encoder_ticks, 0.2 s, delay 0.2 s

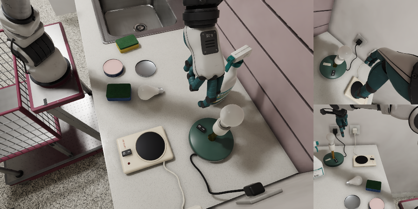R joints 56 22 18 75 -39 71 61, 669 -590 295, -11 7 -99, -7 -100 -6, 84, tips 15 -3 125, 24 96 125, 6 97 125, -10 40 66. Camera 471 -779 657, 22 42 -88, 91 -41 3
2681,2293,2253,2904,1605,2861,2737,84,15,-3,125,24,96,125,6,97,125,-10,40,66

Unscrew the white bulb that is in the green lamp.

2615,2475,2249,2655,1515,2958,2700,84,15,-2,124,24,96,126,6,96,125,-10,40,66
